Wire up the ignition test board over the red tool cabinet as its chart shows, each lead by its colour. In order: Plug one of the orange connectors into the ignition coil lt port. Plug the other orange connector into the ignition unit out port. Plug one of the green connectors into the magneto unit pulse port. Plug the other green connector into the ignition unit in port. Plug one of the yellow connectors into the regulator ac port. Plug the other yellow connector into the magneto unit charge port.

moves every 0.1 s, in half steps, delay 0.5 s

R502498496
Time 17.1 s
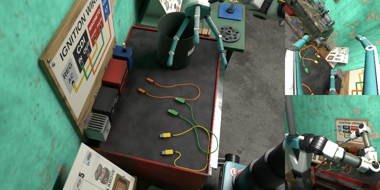C556 R540636373491532406406467498175t500404700i583548700m417548700e625656459

hold
R497496494500500502500
R489494491503502506500
R479490486505502510500e488490501
R468486481505504514500e482484502
R458482476508506519500e476478502
R449478470510506523500e470474501
R441470465511508529500e464468499
R432464460513508535500e460462499
R426458456516508541500e456458498
R421448451518508547500e450450496
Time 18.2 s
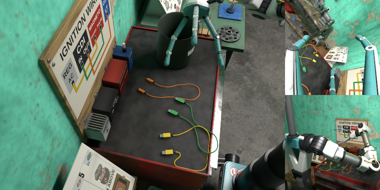C556 R536635371488533406407462498175t500404700i583548700m417548700e622654459

R417438447521508552500e448440496
R415428441523508558500e445434495
R416420437526506564500e445426493
R420410431526504570500e447420490
R425398426529502576500e451412490
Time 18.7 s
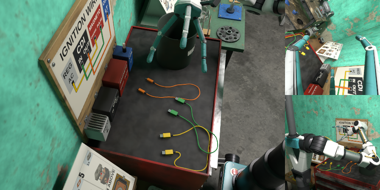C556 R521628363474537411420440498175t500404700i583548700m417548700e612647458

R435388421533500579500e453404488
R447380416535498585500e454394484
R460374409538494589500e460388483
R476372402540490593500e468382481
R493372394544486595500e476378480
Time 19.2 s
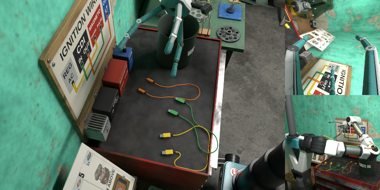C556 R504614353457537417448415489175t500404700i583548700m417548700e600631456

R511376389546482596500e484368475
R528386385549480598500e492370473
R544398382551476598500e501366470
R558414385555472598500e509370467
R571434386556468596500e519368464
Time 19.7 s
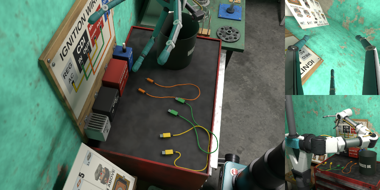C556 R493590337441526423504406465175t500404700i583548700m417548700e591608452

R579454393560466591500e527372464
R586478400562464587500e535374461
R587498412563464581500e545376460
R586518426565462577500
R582536445564462571500
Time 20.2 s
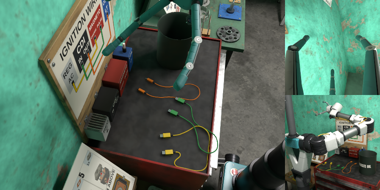C556 R499568315441512421564447444175t500404700i583548700m417548700e590582445

R575548461566464565500
R566558478565466559500e565404458
R558562495563468553500e567410458
R549568510562470545500e565422460
R542566522560472539500e565428462
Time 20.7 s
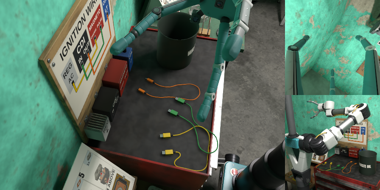C556 R516566296453517413588516456175t500404700i583548700m417548700e598558436

R535562533555476533500e563436464
R529558540553478530500e559444467
R524552542546482524500e556452469
R520544542542484521500e550460474
R516536541535488515500
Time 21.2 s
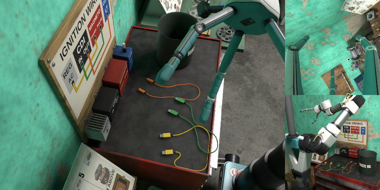C556 R529579294463538415579561493175t500404700i583548700m417548700e610540428

R513528535531490511500
R509520529523492508500
R506512520517494507500
hold
R502502504
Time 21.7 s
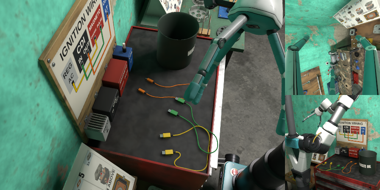C556 R534591304465557426564572525175t500404700i583548700m417548700e621531422

hold
R504500496502500500500
hold
R502498496
R502500496
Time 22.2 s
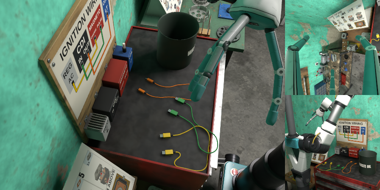C556 R536595309465564432559572537175t500404700i583548700m417548700e624528420

R504510502506498499500
R511524509512494499500e493508509
R518544519520488500500e487512511
R524564528528482500500e479516514
R529580536536478499500e473518512
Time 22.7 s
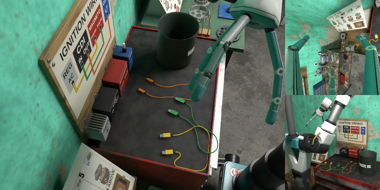C556 R536595310465565433559571538175t500404700i583548700m417548700e625528419

R531588539540476499500e467520511
R532592541542476498500e461522509
R528592542544476498500e460522505
R524590546544478500500e460520501
R520588546545478504500e464518497
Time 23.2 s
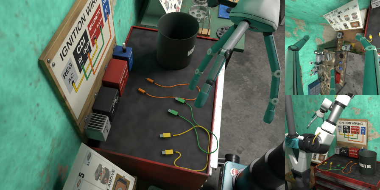C556 R539604313469572438556566550175t500404700i583548700m417548700e622530420

R516586549543482510500e471512494
R512586549544484516500e477508488
R509584553544486520500e479504484
R503582554544486520500e476504480
R499578554544486520500e475500470
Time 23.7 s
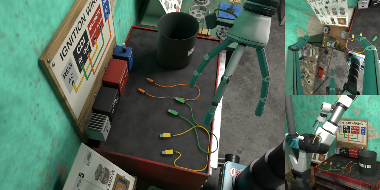C556 R545623324478587457546548574175t500404700i583548700m417548700e614534421

R492574553542488521500e476496460
R490572551540490525500e478494454
R488572549537494531500e476496450
R484570548533496535500e469498444
R478568546529500540500e468496426
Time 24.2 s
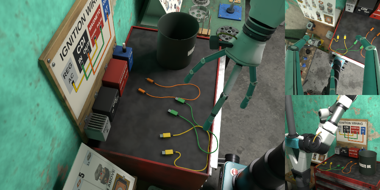C556 R546641336471594481533528590175t500404700i583548700m417548700e609535417

R476564542525500540500e468492402
R475558536524502540500e466496388
R476548530519500536500e463504395
R480540524517500531500e460516413
R483528517512500523500e465518439
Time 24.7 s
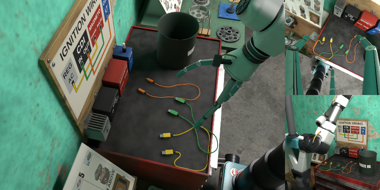C556 R542655349454589503524510597175t500404700i583548700m417548700e604534407

R491520511507500515500
R495508506505502510500
R500504502
hold
R502500498
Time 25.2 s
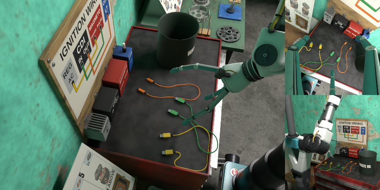C556 R536665357434574514523502597175t500404700i583548700m417548700e597535388

hold
hold
hold
hold
R502498496
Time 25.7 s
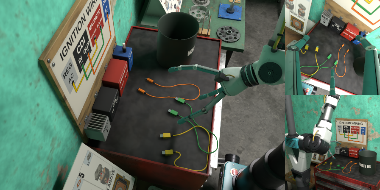C556 R534667359430570517524500597175t500404700i583548700m417548700e595536385

R504496496
hold
hold
R502498496
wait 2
Rt500507500i493496500m507496500
Rt500521504i480489505m520489505
Rt500536507i469482507m531482507
Rt500536505i469482505m531482505
Rt500531501i469482502m531482502
Rt500520498i469482499m531482499
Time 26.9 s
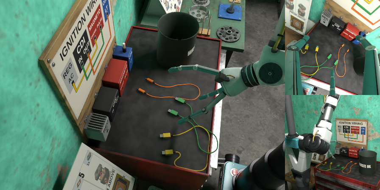C556 R535667358430570517524500597175t500405700i582547700m418547700e595536385

Rt500517496i470482496m530482496
Rt500514496i473484494m527484494
Rt500512496i483490495m517490495
Ri491495497m509495497
hold
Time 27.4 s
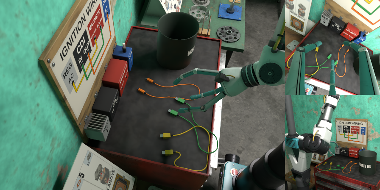C556 R535667358430570517524500597072t500455705i535520706m465520706e595536385

hold
R495504508498504496500
R486510521495508492500
R474522542491516485500
R463530559486522479500e483530588
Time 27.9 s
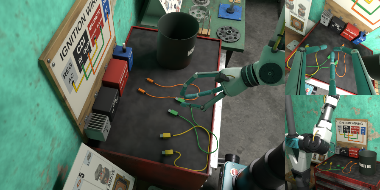C556 R535667358430570517524500597018t500471700i508504700m492504700e595536385

R456536572484528475500e475554629
R451540580482532471500e471580659
R449544587482534471500e473602673
R447546589481534469500e478618668
R449546589481532469500e487628656
R449546587481532469500e492636637
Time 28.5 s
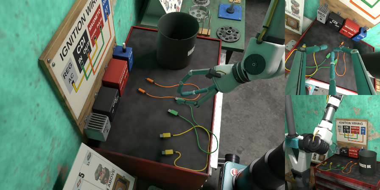C556 R530672367440577519534503594018t500471700i508504700m492504700e592540397

R449546589481532469500e496638617
R449546589482534471500e498628593
R450546591482534471500
R449546589482534471500
R449544585483532471500
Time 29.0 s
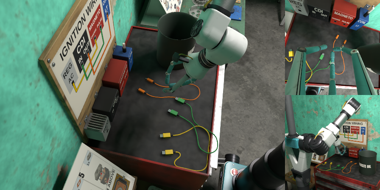C556 R522681383460589520554505584018t500471700i508504700m492504700e588562429

R454544578484530473500
R465542561488522481500
R478538542491516487500
R490532521
R499526508
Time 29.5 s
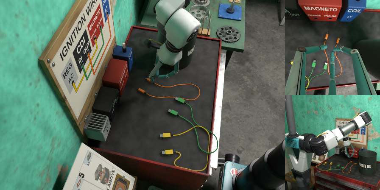C556 R513691401484598515573502569018t500471700i508504700m492504700e586584441

R502518500500502500500
R504510498
hold
hold
hold
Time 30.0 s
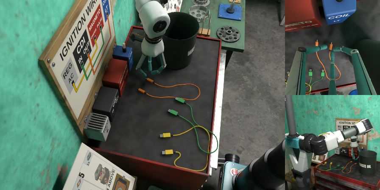C556 R508699411498600508581497559018t500471700i508504700m492504700e583594441

hold
R507508493500496500500
R515518491500494500500
R523532488500490500500
R525540488500490500500
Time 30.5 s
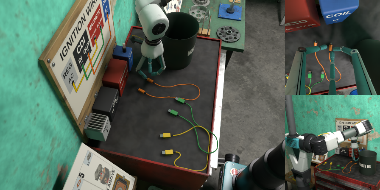C556 R508702411498600508581497558018t500471700i508504700m492504700e583595442

R521540490500490500500
R513536493
R506526496e501530506
R504520498e501530506
R502512498e501528506
hold
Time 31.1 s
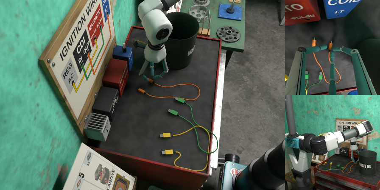C556 R511708409497600508578497562018t500471700i508504700m492504700e584597443

hold
Rt500499500
R502502498
Rt500498500
Rm500501500
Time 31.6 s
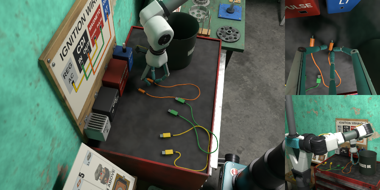C556 R512712409497600508577497564018t500472700i508504700m492504700e584601444

R502502498
Rt500504500i495498500m504498500
hold
Ri495497500
Rt500504500m503498500
Rt500504500
Rt500504500
Rt500504500
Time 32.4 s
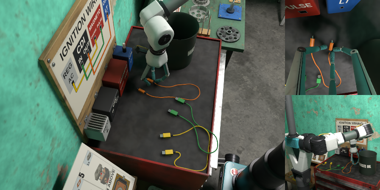C556 R512712409497600508577498564013t500473699i505503700m495503699e584602444

Rt500502499i492497497m505497498
Rt500506498i487493494m511494495
Rt500509497i483491492m515492493
hold
hold
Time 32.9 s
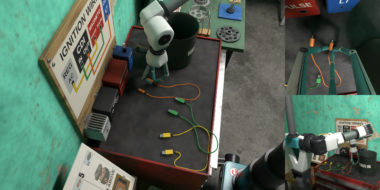C556 R512712409497600508577497564010t500478699i505502701m495503700e584601444

R502484498t500513496i479489490m519490491
R502462498t500514495i478488489m520490490
R500432500t500512497i481490491m518492492
R498414504t500508498i484491493m515493494
R493422511500488500500
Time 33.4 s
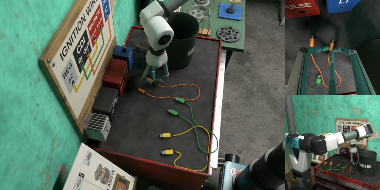C556 R512712409497600508577497564007t500480698i504502700m496501699e584602444

R484442519500474500500t500509498
R476466530502462500500
R473482536502456500500
R473490538500454500500
R473492536500458500500
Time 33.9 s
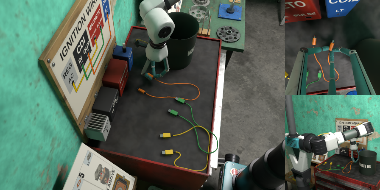C556 R511701410497600508576497564006t500480698i504502700m496501699e586596445

R472496530500466500500
R472500524500474500500
R475506514
R479508508500492502500
R484506503
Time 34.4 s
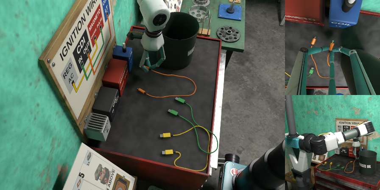C556 R505697418495600507553497584007t500480699i504501700m496500699e587597447

hold
R496500498
hold
hold
hold
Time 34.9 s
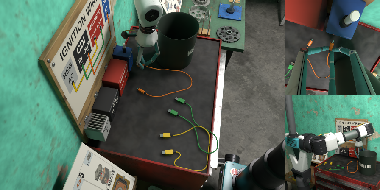C556 R501698421494600506545497589007t500480699i504501700m496500699e586600445

R496498500502496500500
R492498505502492500500
R486498505500490500500
R484496505500492500500
R484496503
R486496503
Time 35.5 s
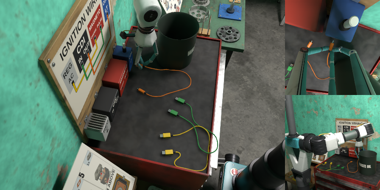C556 R500698421494600506545497589007t500480699i504501700m496500699e585600445

R488496501
R490496503500500504500
R494496503505500516500t500510497i484491492m517493493
R498498502509500529500t500512497i482490491m519492492e535474533
R504496500511500539500t500513496i480488490m521490490
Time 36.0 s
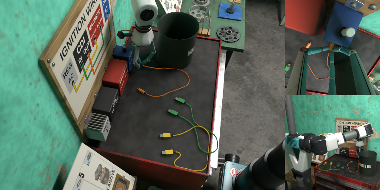C556 R497698423494600506541497591007t500480699i503502700m495500699e584601443

R506496497510500543500t500514495i479488489m522490489
R504496496507500534500
hold
Rt500513496
hold
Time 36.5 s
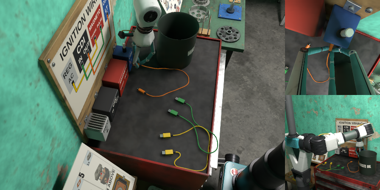C556 R496699423483598509541498591006t500480698i502502700m494501700e587598447

hold
R488494501t500518494i474484485m528486486
R480494504t500532487i458475471m544477472
R474494506t500543479i447469457m555471458
R469494511i448468456m556470457
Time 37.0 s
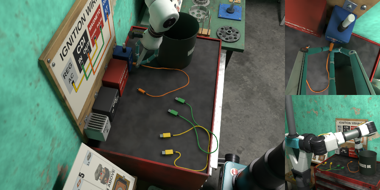C556 R496699423470594512540501592006t500481698i502502699m494501699e592595450

R465496513
R461496517i449467457
R463496517
R473496516
R489498511
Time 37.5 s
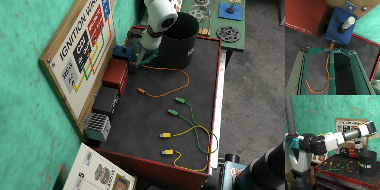C556 R495699423470595512540501592005t500483696i499503699m493502699e591596450

R502498504
R508502503i456467460m563469455
R508504501
hold
R506502503t500538483
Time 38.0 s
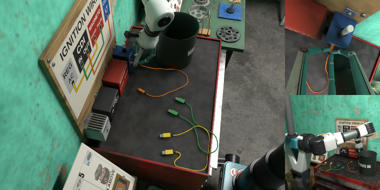C556 R493698423470595511539501592011t500486694i493504697m487502700e590597449

hold
Ri459468462
hold
hold
Rt500489500i516502503m506504499
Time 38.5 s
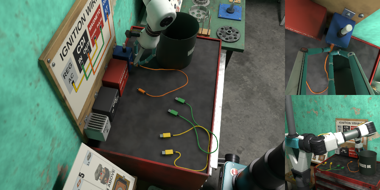C556 R493698423468594511539502592012t500486695i491502696m487500701e591596450

Rt500483500i516502504
Rt500483500
Rt500485501i507503502
Rt500499503
Rt500505503
Rt500508502
hold
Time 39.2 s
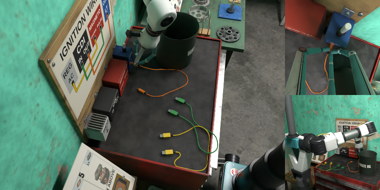C556 R494698424469594512540502592017t500471695i505504699m493504700e591596450

Rt500502500
Rt500501500
hold
hold
R508482497
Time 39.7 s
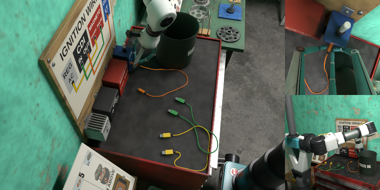C556 R493698424469594512541502591017t500473698i507505699m493504700e591596450

R512466497
R517450490498504498500
R518446480497510494500t500499501
R511458459495520488500t500498501
R503476438493530485500t500498501
R495490422490536481500t500498501
R495496416490540481500
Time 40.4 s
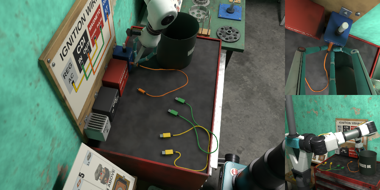C556 R495695424469594512541502591016t500474698i507505699m493504700e592594451

R495498416490540479500e442506433
R497500418490540481500
R498502426490538481500
R499508436490534483500
R502524454493524489500
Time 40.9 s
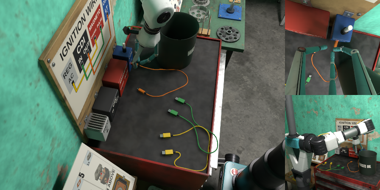C556 R496690413481597512558501582018t500471699i507504699m493504700e586592443

R507538467
R510542481
R509532491
R506520496
R504510498
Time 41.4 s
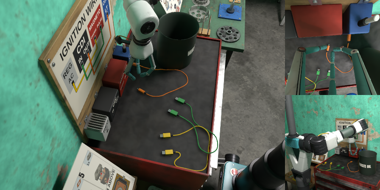C556 R496692399496600509576497565018t500471699i507504699m493504700e576595432

hold
hold
hold
R510512495
R517528492
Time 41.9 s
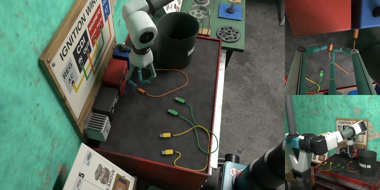C556 R498698397497600508577497563018t500471699i507504699m493504700e575598431

R527544490
R531552489
R525552490
R517548492
R508536495
R506526496
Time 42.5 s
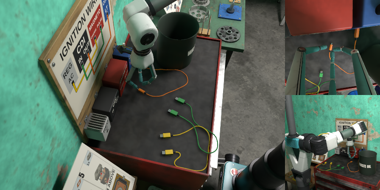C556 R499701397497600508577497563018t500471699i507504699m493504700e575599432

R504516496
R502508498
hold
Rm499500500
Rt500499501m498500501
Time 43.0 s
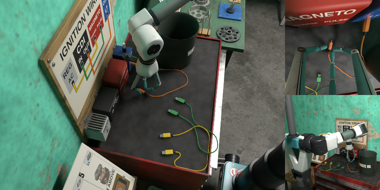C556 R503711396497600508577497563018t500471699i507504699m493504700e575604432

R502502498
hold
Rt500497501m497500501
Rt500505500i496497500m504497500
hold
Rt500506500
